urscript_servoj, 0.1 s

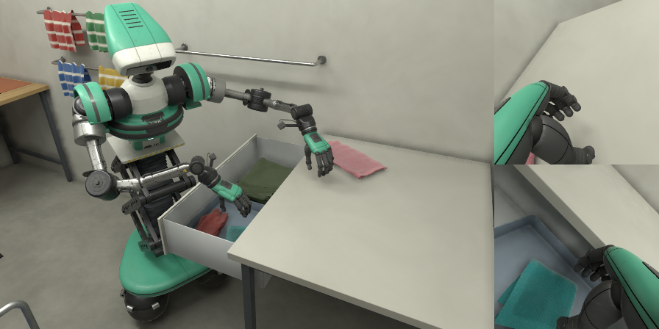R joints 57 14 -61 94 34 -65 22, 522 105 164, 2 7 -100, 74 67 6, 69, tips 15 5 124, 21 89 125, 4 89 125, -13 89 122, -27 91 109. L joints 47 64 -26 91 66 -58 4, 614 403 263, 11 -2 -99, -98 15 -11, 54, tips 15 -12 124, 21 -81 125, 4 -81 125, -13 -81 122, -28 -83 110. Torso joints 181. Base. Camera 1454 -457 976, -72 48 -50, 57 82 -4
servoj([0.9909, 0.2465, -1.0643, 1.6355, 0.5928, -1.1335, 0.3856]) # right
rq_move(72) # right
set_thumb([0.015, 0.005, 0.124]) # right
set_index([0.021, 0.089, 0.125]) # right
set_middle([0.004, 0.089, 0.125]) # right
set_ring([-0.013, 0.089, 0.122]) # right
set_little([-0.027, 0.091, 0.109]) # right
servoj([0.8210, 1.1174, -0.4545, 1.5843, 1.1548, -1.0185, 0.0692]) # left
rq_move(111) # left
set_thumb([0.015, -0.012, 0.124]) # left
set_index([0.021, -0.081, 0.125]) # left
set_middle([0.004, -0.081, 0.125]) # left
set_ring([-0.013, -0.081, 0.122]) # left
set_little([-0.028, -0.083, 0.110]) # left
set_torso([0.181])
set_base([0.000, 0.000, 0.0000])

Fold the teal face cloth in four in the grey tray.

servoj([0.9855, 0.2413, -1.0692, 1.6223, 0.5861, -1.1216, 0.3839]) # right
rq_move(70) # right
set_little([-0.028, 0.091, 0.108]) # right
servoj([0.8265, 1.1178, -0.4452, 1.5340, 1.1875, -1.0127, 0.0105]) # left
set_base([0.000, 0.000, -0.0003])
